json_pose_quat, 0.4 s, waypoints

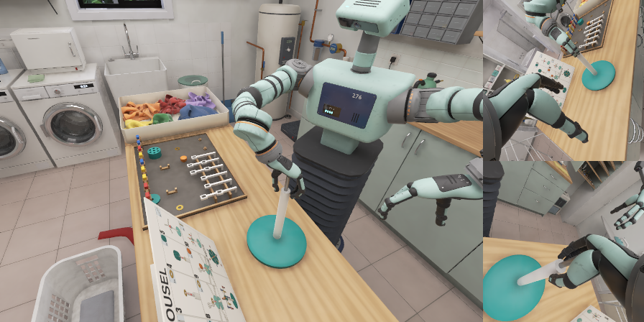R 524 40 223, 0 0 -100, -34 94 0, 31, tips 12 18 104, 18 61 106, 4 61 105. L 503 295 308, 1 1 -100, -47 88 0, 81, tips 13 10 103, 18 -89 104, 3 -90 105. Base. Camera 935 231 647, -61 -51 -60, -66 75 2
{"right": {"position": [0.524, 0.040, 0.223], "rotation": [0.001, 0.171, -0.985, 0.002], "gripper": 0.031, "thumb": [0.012, 0.018, 0.104], "index": [0.018, 0.061, 0.106], "middle": [0.004, 0.061, 0.105]}, "left": {"position": [0.503, 0.295, 0.308], "rotation": [0.006, -0.243, 0.970, 0.003], "gripper": 0.081, "thumb": [0.013, 0.010, 0.103], "index": [0.018, -0.089, 0.104], "middle": [0.003, -0.090, 0.105]}, "base": [0.000, 0.000, 0.000]}

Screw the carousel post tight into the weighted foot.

{"right": {"position": [0.522, 0.040, 0.224], "rotation": [0.001, 0.218, -0.976, 0.003], "thumb": [0.012, 0.017, 0.104]}, "left": {"position": [0.502, 0.295, 0.309]}}
